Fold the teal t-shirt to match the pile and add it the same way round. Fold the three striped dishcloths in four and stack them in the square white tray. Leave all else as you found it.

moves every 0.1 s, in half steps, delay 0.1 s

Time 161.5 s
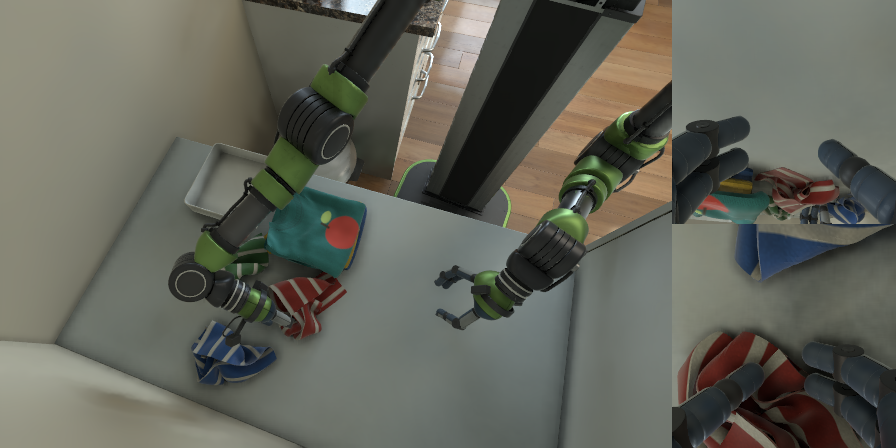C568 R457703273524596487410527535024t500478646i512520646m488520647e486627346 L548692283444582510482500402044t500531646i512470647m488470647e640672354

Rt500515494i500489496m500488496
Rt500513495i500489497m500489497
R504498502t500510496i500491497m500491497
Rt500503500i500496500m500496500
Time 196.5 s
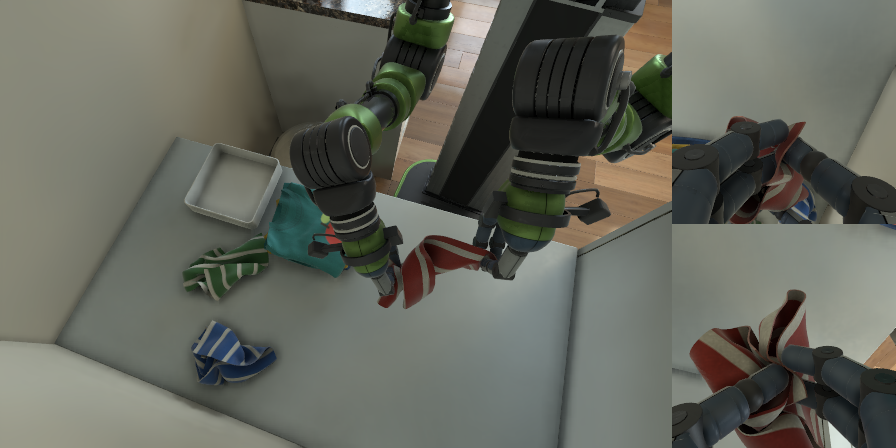C568 R515641285534594494493509599000t500494641i512507644m488507644e529626377 L546619283496598480489479403000t500506646i512494647m488497647e610624341

L502496502500500498500
hold
hold
hold
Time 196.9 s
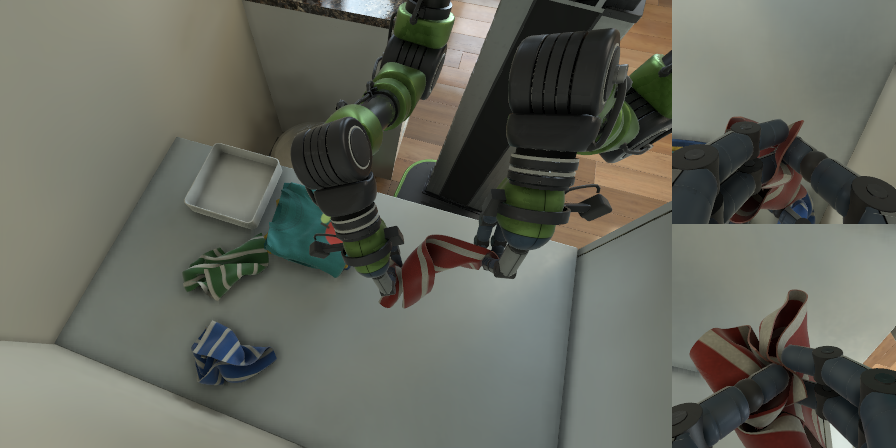C568 R515641285535594493494509599000t500494641i512507644m488507644e529626377 L546618283498598480489479403000t500506646i512494647m488497647e609623341

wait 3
Rt500516491i500486493m500486493
Rt500502498i500499498m500499498
R500498502t500483504i500515502m500516502
Rt500475505i500522503m500522503
Rt500475504i500522502m500522503
Rt500487501i500512501m500512501
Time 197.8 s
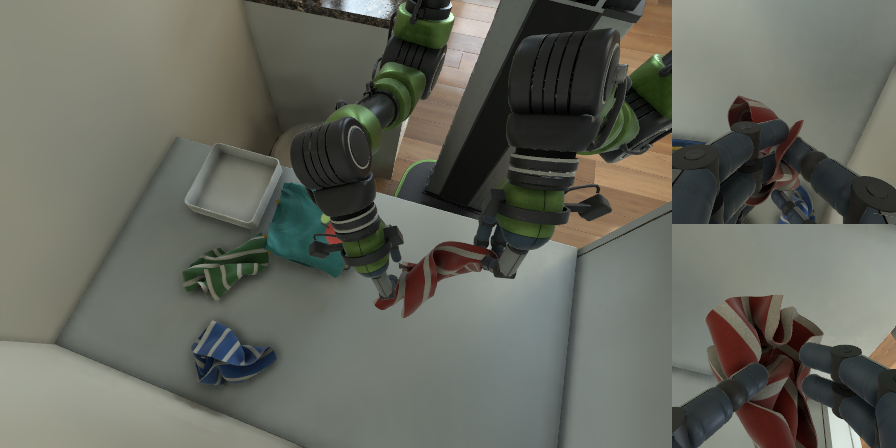C568 R515641286535594493494509599029t500476645i512522646m488523646e529626377 L546618283498598480489479403000t500506646i512494647m488497647e609623341

Rt500496500
Rm500501500
hold
R500498502
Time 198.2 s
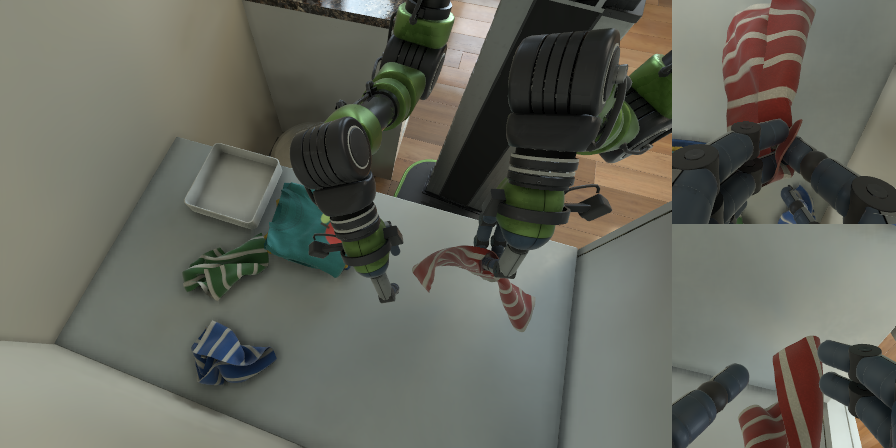C568 R515641286535594493494509599044t500468645i512530647m488530647e529626377 L546618283498598480489479403000t500506646i512494647m488497647e609623341

R500498504
R498498504
R498498504
R496498504
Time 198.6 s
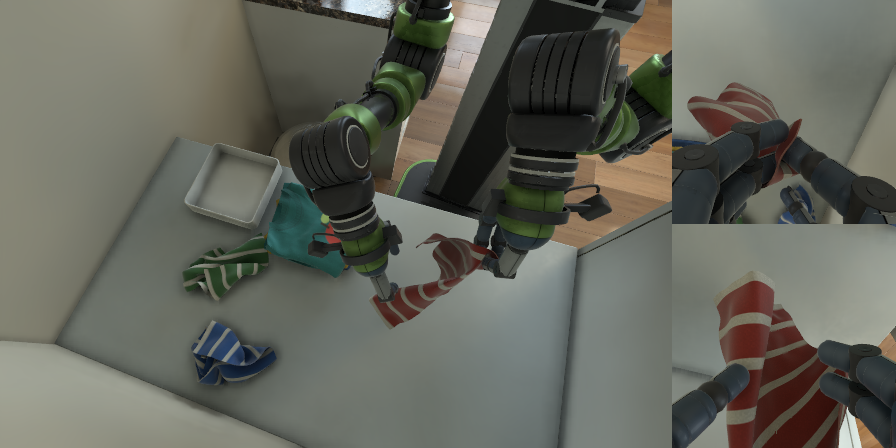C568 R514641286535594493494509599044t500469645i512530647m488530647e529626377 L546618283498598480489479403000t500506646i512494647m488497647e609623341

R496498504
hold
R498498504
R498498504
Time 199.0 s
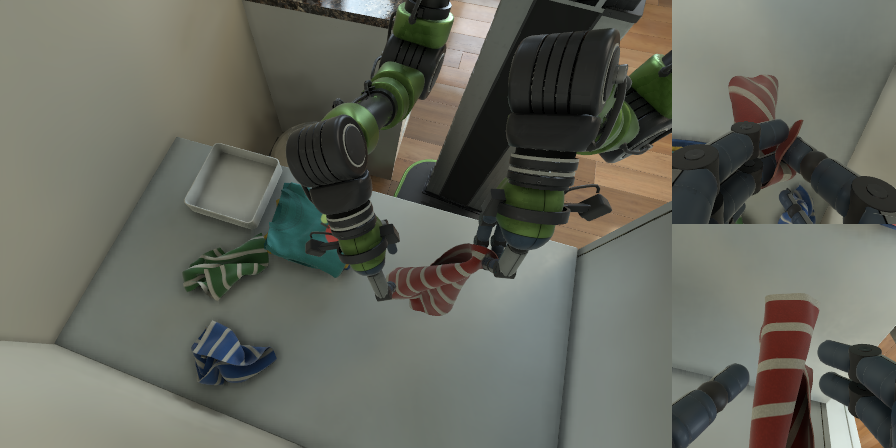C568 R514641286535594493494509599044t500469645i512530647m488530647e529626378 L546618283498598480489479403000t500506646i512494647m488497647e609623341

R498498504
R498500504
hold
hold
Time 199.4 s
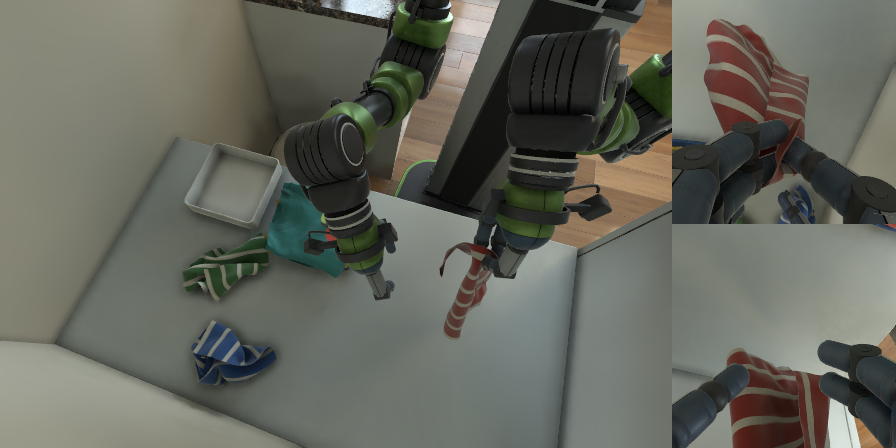C568 R513641287535594493494509599044t500469645i512530647m488530647e529626378 L546618283498598480489479403000t500506646i512494647m488497647e609623341

hold
R502498502
hold
R494502504502500496500
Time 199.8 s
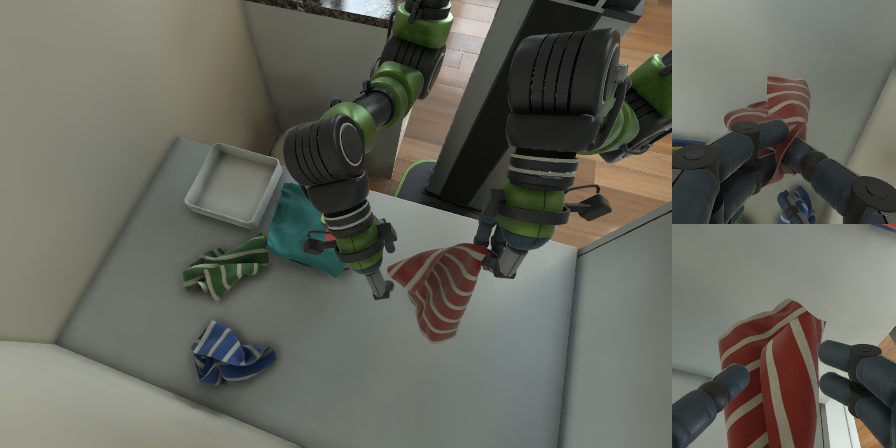C568 R513641287535594493494509599044t500469645i512530647m488530647e529626378 L546618283498598480489479403000t500506646i512494647m488497647e609623341

R484508509503500490500
R471520516507502482500
R463532520511502475500
R461542522512502469500
